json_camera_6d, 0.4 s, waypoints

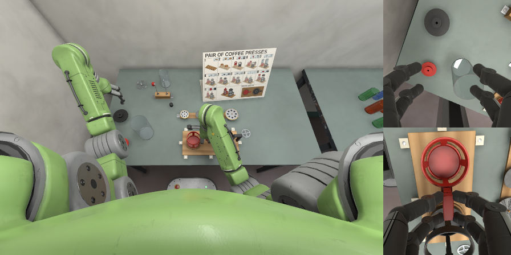R 70 44 775, 0 35 94, 1 -94 35, 9, tips 18 -11 145, 18 14 145, -18 14 146, -18 -11 146. L -377 -116 700, 0 41 91, 89 -41 18, 73, tips 18 44 147, 18 -44 147, -18 -44 146, -18 44 147. Base. Head 0 66. Camera 852, 0 -41 -91
{"right": {"position": [0.070, 0.044, 0.775], "rotation": [-1.000, -0.013, 0.003, 0.013, -0.938, 0.346], "gripper": 0.009, "thumb": [0.018, -0.011, 0.145], "index": [0.018, 0.014, 0.145], "middle": [-0.018, 0.014, 0.146], "ring": [-0.018, -0.011, 0.146]}, "left": {"position": [-0.377, -0.116, 0.700], "rotation": [-0.446, -0.817, 0.366, 0.895, -0.407, 0.182], "gripper": 0.073, "thumb": [0.018, 0.044, 0.147], "index": [0.018, -0.044, 0.147], "middle": [-0.018, -0.044, 0.146], "ring": [-0.018, 0.044, 0.147]}, "base": [0.000, 0.000, 0.000], "head": [0.000, 1.152]}

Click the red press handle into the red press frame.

{"right": {"position": [0.069, 0.054, 0.795], "rotation": [-1.000, -0.012, 0.001, 0.012, -0.938, 0.347], "gripper": 0.000, "thumb": [0.018, 0.026, 0.119], "index": [0.018, -0.036, 0.103], "middle": [-0.018, -0.038, 0.099], "ring": [-0.018, 0.040, 0.101]}, "left": {"position": [-0.377, -0.116, 0.700], "rotation": [-0.446, -0.817, 0.366, 0.895, -0.407, 0.182], "gripper": 0.073, "thumb": [0.018, 0.045, 0.147], "index": [0.018, -0.045, 0.147], "middle": [-0.018, -0.045, 0.146], "ring": [-0.018, 0.045, 0.147]}, "base": [0.000, 0.000, 0.000], "head": [0.001, 1.150]}
